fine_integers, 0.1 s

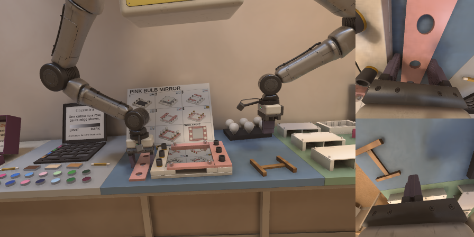R 147 -292 98, 0 0 -100, 100 0 0, 0. L 94 190 13, -1 0 -100, -4 100 0, 63. Base. Camera -645 -13 361, 97 7 -24, 6 -100 -8
14660,-29198,9795,-22205,-22187,-65,0,9356,19038,1347,577,-31332,-32,6316,0,0,0

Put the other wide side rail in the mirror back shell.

14667,-29188,9793,-22203,-22186,-70,0,9333,19058,1301,575,-31334,-23,2316,-2,-12,0
